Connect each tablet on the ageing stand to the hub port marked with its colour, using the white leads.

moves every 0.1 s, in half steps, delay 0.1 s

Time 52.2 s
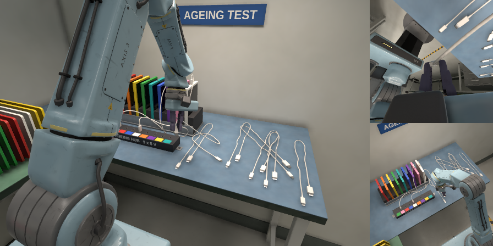C527 R480579401489596473580524554014e472477355

R408514557541472529500
R408522573541472529500
R408530584541474529500
R410534591543474527500
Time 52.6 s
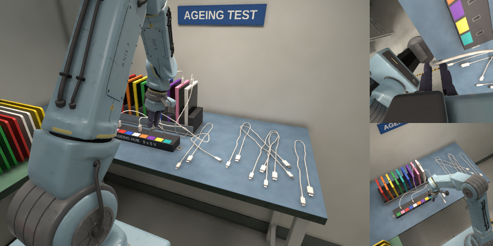C527 R460583415472596498562520576014e474478357

R409538598543472527500e540548557
R410538597541474529500
R422542599538476526500
R450546600528482520500
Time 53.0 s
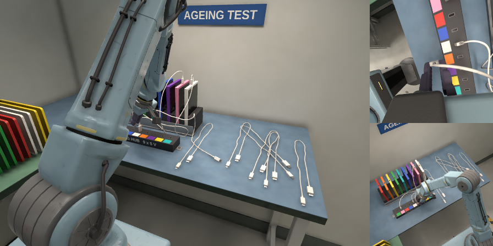C527 R441591435453586518543505590014e483491370

R477546589518490513500
R495538565
R505524537
R505512515
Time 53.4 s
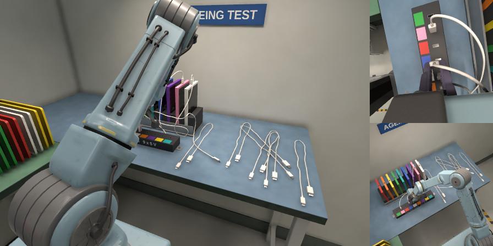C527 R438598449447582522539500592014e488503380

R503506505
hold
R500502500
hold
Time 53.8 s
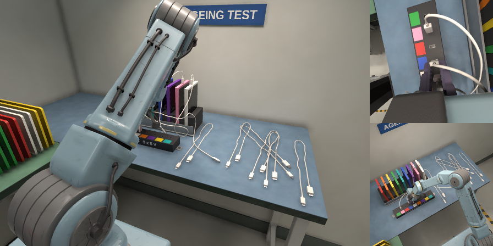C527 R438599450447582522539500592015e488504380

hold
hold
hold
hold
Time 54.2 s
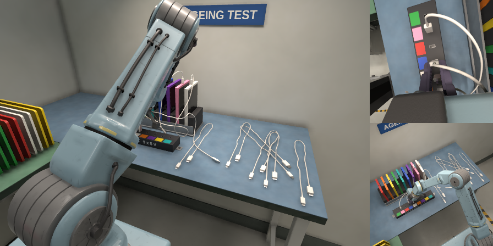C527 R438599449447582522539500592015e488504380

hold
hold
hold
hold
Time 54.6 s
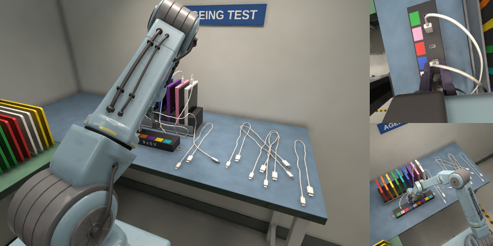C527 R438599449447582522539500592015e488504380

R499506499
R497514497
R499514499
R499512499
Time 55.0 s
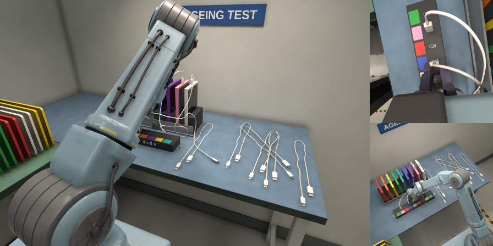C527 R438601449447582522539500592015e488505381

R500512500
R500512500
R501514499
R501516499500500500500
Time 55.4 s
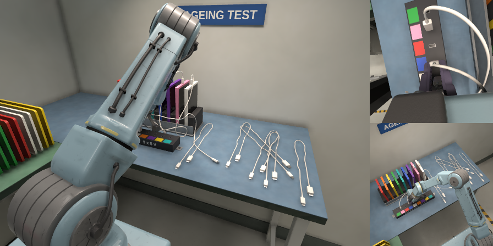C527 R438602449447582522539500592015e489507382

hold
hold
hold
hold
